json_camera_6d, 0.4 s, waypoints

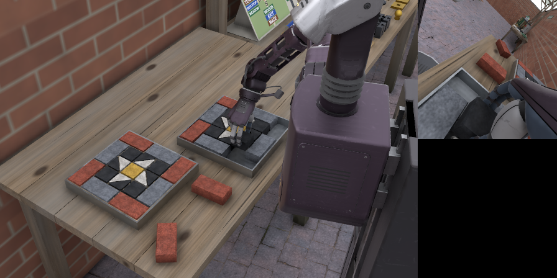R 101 -6 1448, 1 76 65, -56 54 -62, 45, tips 13 9 104, 20 67 105, 5 67 105, -9 35 47, -18 35 43. Base. Camera 1002, 0 -76 -65
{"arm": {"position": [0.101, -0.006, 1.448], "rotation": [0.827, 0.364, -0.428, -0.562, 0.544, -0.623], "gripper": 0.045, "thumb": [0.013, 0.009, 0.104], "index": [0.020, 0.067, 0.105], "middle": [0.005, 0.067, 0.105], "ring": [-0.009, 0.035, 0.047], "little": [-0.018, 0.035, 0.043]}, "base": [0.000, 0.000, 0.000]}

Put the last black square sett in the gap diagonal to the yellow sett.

{"arm": {"position": [0.101, 0.005, 1.458], "rotation": [0.827, 0.364, -0.429, -0.563, 0.544, -0.623], "gripper": 0.031, "thumb": [0.014, 0.026, 0.102], "index": [0.019, 0.058, 0.104], "middle": [0.005, 0.060, 0.103], "ring": [-0.009, 0.036, 0.047], "little": [-0.018, 0.034, 0.043]}, "base": [0.000, 0.000, 0.000]}
